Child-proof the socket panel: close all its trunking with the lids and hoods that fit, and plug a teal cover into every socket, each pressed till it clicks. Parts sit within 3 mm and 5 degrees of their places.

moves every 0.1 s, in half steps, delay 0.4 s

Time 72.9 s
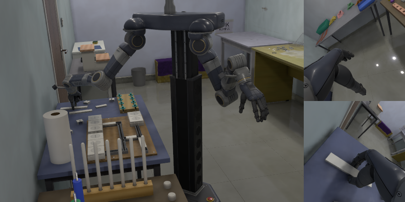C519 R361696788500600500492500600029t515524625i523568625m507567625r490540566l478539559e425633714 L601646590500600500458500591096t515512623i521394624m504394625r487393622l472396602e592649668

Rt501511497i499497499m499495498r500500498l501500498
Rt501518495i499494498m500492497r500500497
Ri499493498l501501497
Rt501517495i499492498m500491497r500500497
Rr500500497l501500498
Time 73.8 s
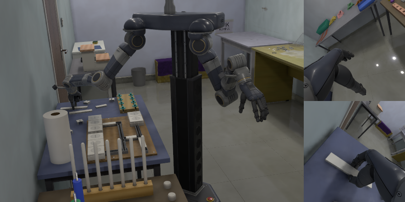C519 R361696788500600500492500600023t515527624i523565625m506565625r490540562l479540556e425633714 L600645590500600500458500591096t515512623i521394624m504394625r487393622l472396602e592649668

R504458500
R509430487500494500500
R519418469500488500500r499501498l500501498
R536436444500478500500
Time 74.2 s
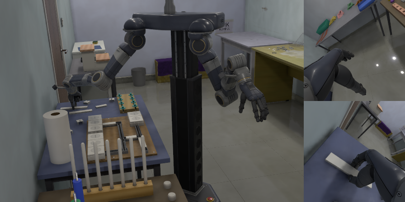C519 R361694788500600500492500600023t515527624i523565625m506565625r490540559l479540553e425633714 L600645590500600500458500591096t515512623i521394624m504394625r487393622l472396602e592649668

R549464420500470500500e573520435
R554484408500466500500
R556496408499464498500
R554500408499464498500
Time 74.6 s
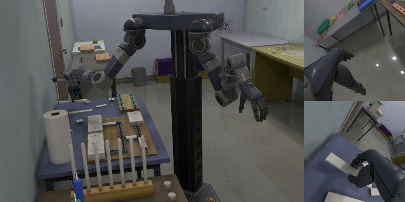C519 R365680781500600500483500599023t515527624i523565625m506565625r490542556l478542551e430633705 L600645590501600500458501591096t515512623i521394624m504394625r487393622l472396602e592649668

R554500408497464499500e611528483
R556502408497464499500e614522493
R555502406499464498500e612518503
R555500406499464498500e608510509
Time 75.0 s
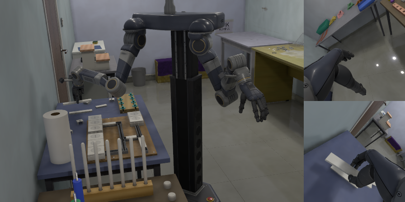C519 R377678761500600500458500591023t515527624i523565625m506565625r490542556l478542551e453640695 L600646590500600500458500591096t515512623i521394624m504394625r487393622l472396602e592649668

R556502408499466498500e604498509
R557502409499466498500e600488506
R559502409499464498500
R562502410499464498500
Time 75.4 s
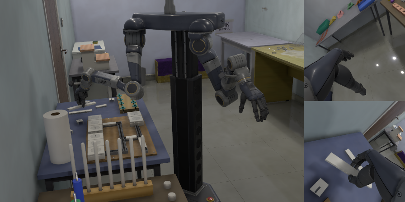C519 R388677740499600500435500576023t515527624i523565625m506565625r490542556l478542551e478644695 L601646590500600500458500591096t515512623i521394624m504394625r487393622l472396602e592649668

R563502413499464498500
R564502415499464498500
R567500416499464498500
R571500421500466500500
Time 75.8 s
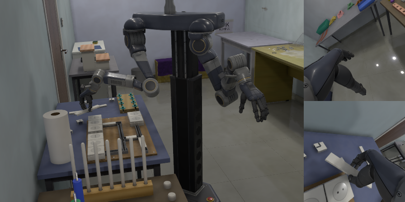C519 R401677719500600500417500556023t515527624i523565625m506565625r490542556l478542551e500640697 L601646590500600500458500591096t515512623i521394624m504394625r487393622l472396602e592649668

R573502424500466500500
R579502428499464498500
R584500434499464498500e568442532
R587500442500464500500t500516496r500501500e571414515
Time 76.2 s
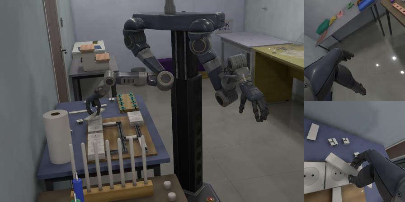C519 R416678700500600500405500531023t515527624i523565625m506565625r490542556l478542551e518632702 L601646590500600500458500591096t515512623i521394624m504394625r487393622l472396602e592649668

R590502447499466498500e564400505
R586508449499468498500e554398501
R576516456498470501500e534410497
R549526473498480501500e515454500
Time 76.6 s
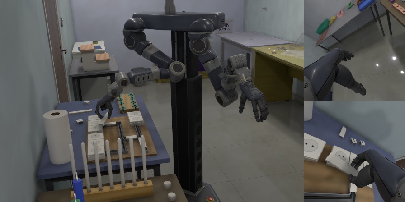C519 R431678687500600500400500508023t515527624i523565625m506565625r490542556l478542551e530624708 L601646590500600500458500591096t515512623i521394624m504394625r487393622l472396602e592649668

R520530491499492498500
R504520498
hold
hold
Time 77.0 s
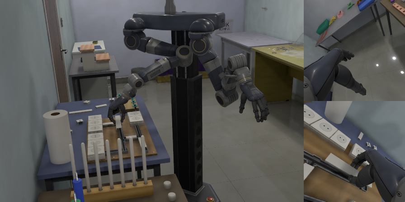C519 R450681675500600500401500484023t514527624i523565625m506565625r490543556l478542551e542601709 L601646590500600500458500591096t515512623i521394624m504394625r487393622l472396602e592649668

R499500503
hold
R499506503501500502500
R497512504
R497516504
R499520503
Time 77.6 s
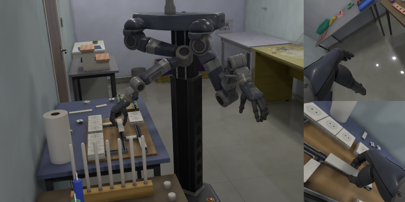C519 R450684675501600500402501483023t514527624i523565625m506565625r490543556l478542551e542603709 L601646590500600500458500591096t515512623i521394624m504394625r487393622l472396602e592650668

R499518503
R499514503
R499512503
R499512503
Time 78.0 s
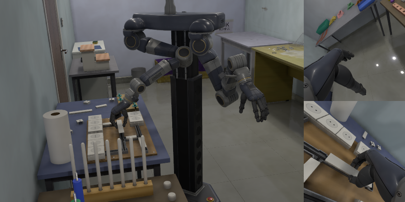C519 R450687675500600500402500483023t514527624i523565625m506565625r490543556l478542551e541605709 L601646590500600500458500591096t515512623i521394624m504394625r487393622l472396602e592650668

R499508503
hold
hold
R499502503t501509498i500496499m500496498
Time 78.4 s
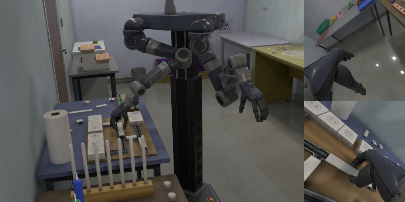C519 R450690675500600500401500483023t514527624i523565625m506565625r490543556l478542551e540606708 L601646590500600500458500591096t515512623i521394624m504394625r487393622l472396602e592650668

R499504503t500499500i500499500m500499500
Rt500499500i500502500m500502500
R501502502t500498500i500503500m500503500
R501500502t500497500i500504500m500504500
R499496503i500504500m500504500
R499488503t500498500m500504500r500499502l500499501
R501482502t501500500i500502500r500497503l501497503
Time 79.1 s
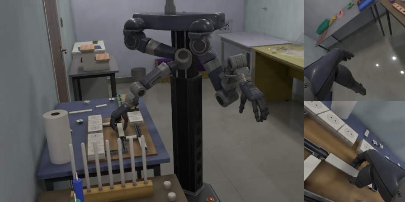C519 R450691675500600500401500483026t514525624i523566625m506566625r490543556l478542551e540607708 L601646590500600500458500591096t515512623i521394624m504394625r487393622l472396602e592650668

R499484503m500501500r500498506l501498505
R502488504r500499504
R513490505r500500503l500500502e508468494
R528494507r500500502l500500503e509448487
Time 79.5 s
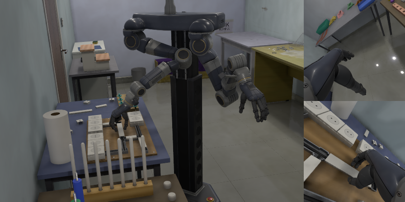C519 R450689675500600500401500483034t514522624i523570625m506571625r490541558l478540552e541605708 L601646590500600500458500591096t515512623i521394624m504394625r487393622l472396602e592650668

R528500509r500500502e509454491
R521506508r500500502l500500503
R511512504r500500502
R502518504r500500502
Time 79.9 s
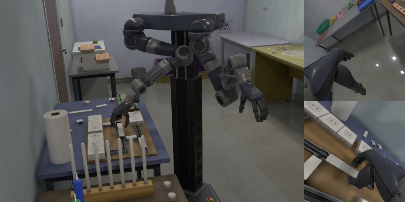C519 R453687675500600500402500483034t515522624i524571625m506571625r490540562l478539556e542599707 L601646590500600500458500591096t515512623i521394624m504394625r487393622l472396602e592649668

R498522505l501500501
R503526505i500502501
R504530505i501504501m500503501
R504532505i501505502m500504502
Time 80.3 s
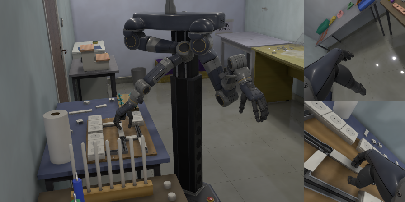C519 R456688676499600500402499483033t515522624i523570625m506570625r490540565l478539559e543597707 L601646590500600500458500591096t515512623i521394624m504394625r487393622l472396602e592649668

R504530505504500494500i501506502m500505502
Ri501507503m500506503
Ri501508503m500507503
Ri501509503m500508504
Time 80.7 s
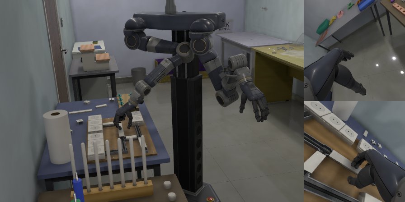C519 R455689676497600498402497483030t515522624i523567623m506568623r490540566l479539560e543598708 L601646590500600500458500591096t515512623i521394624m504394625r487393622l472396602e592649668

Rt500498500i501512503m500510504
R504520505i501513503m500511504
R504510505i501514503m500512504
R500500504i501513502m500511503
R497488504i501512501m500510502
R496472502
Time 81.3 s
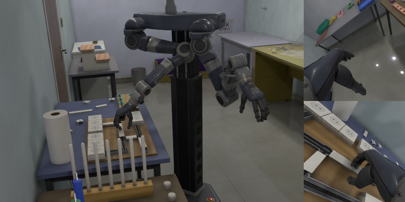C519 R456689676497600498402496483032t515522624i523568624m506569624r490540566l479539560e543598708 L601646590500600500458500591096t515512623i521394624m504394625r487393622l472396602e592650668

R494456505499502498500i500495499m500497499
R469454523500510500500i499491499m500493498
R439462544500520500500m500493498
R420478555500526500500m500496499
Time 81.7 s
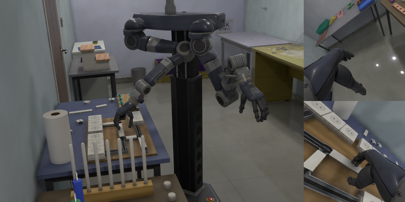C519 R456688676499600500402499483044t515521624i524581627m506579627r490540566l479539560e543596708 L601646590500600500458500591096t515512623i521394624m504394625r487393622l472396602e592650668

R412492561500528500500
R408498563500528500500
R409500565500528500500
R411500566500530500500
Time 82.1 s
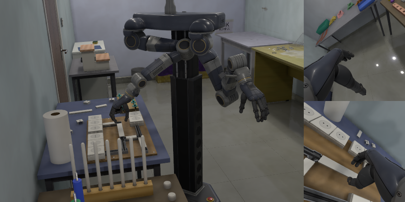C519 R447678682499600500400499493039t515520624i524574626m506574625r490540566l479539560e541597703 L601646590500600500458500591096t515512623i521394624m504394625r487393622l472396602e592649668

R414500567500530500500
R418500571500528500500
R424500579500528500500
R432500587500528500500
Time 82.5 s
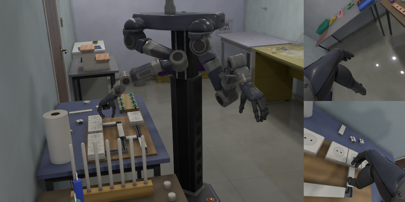C519 R427678696500600500401500515038t515520624i524573626m506573625r490540566l479539560e527612692 L601646590500600500458500591096t515512623i521394624m504394625r487393622l472396602e592649668

R442500593501528502500
R453500599501528502500
R466500602498530501500
R477500606498530501500
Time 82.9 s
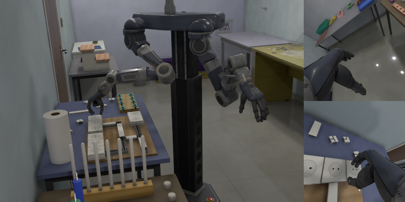C519 R410678712500600500407500536038t515520624i524573626m506573625r490540566l479539560e507624684 L601646590500600500458500591096t515512623i521394624m504394625r487393622l472396602e592649668

R487500610501528502500
R498500609501528502500
R507500609500530500500e446536532
R511498609500530500500
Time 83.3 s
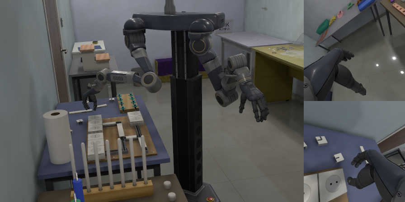C519 R402678731500600500415500553038t515520624i524573626m506573625r490540566l479539560e494631683 L601646590500600500458500591096t515512623i521394624m504394625r487393622l472396602e592649668

R513500609500528500500
R515500608500528500500
R515502608500528500500
R514510601501526502500
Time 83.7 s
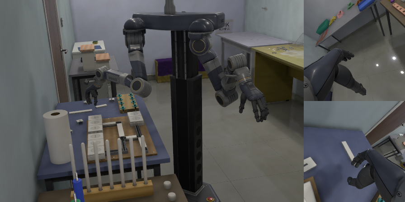C519 R402678757500600500431500573038t515520624i524573626m506573625r490540566l479539560e477642691 L601646590500600500458500591096t515512623i521394624m504394625r487393622l472396602e592649668

R513518589501524502500e482526561
R509526558502516499500
R505530524
R500520504
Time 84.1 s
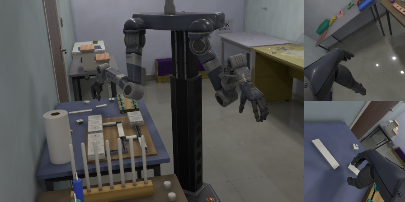C519 R405678781500600500448500585038t515520624i524573626m506573625r490540566l479539560e467649704 L601646590500600500458500591096t515512623i521394624m504394625r487393622l472396602e592649668

R500508500
hold
hold
R501518502
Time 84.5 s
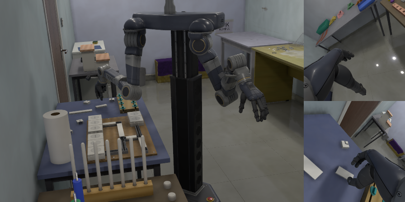C519 R407683791500600500456500590038t515520624i524573626m506573625r490540566l479539560e467651709 L601645590500600500458500591096t515512623i521394624m504394625r487393622l472396602e592649668

R503536501498502501500
R503546501
R501546502
R501536502
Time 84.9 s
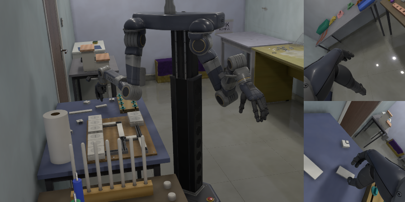C519 R407684791500600501456499590038t515520624i524573626m506573625r490540566l479539560e467651708 L601646590500600500458500591096t515512623i521394624m504394625r487393622l472396602e592649668

R501522502
R501510502
R500504500
hold
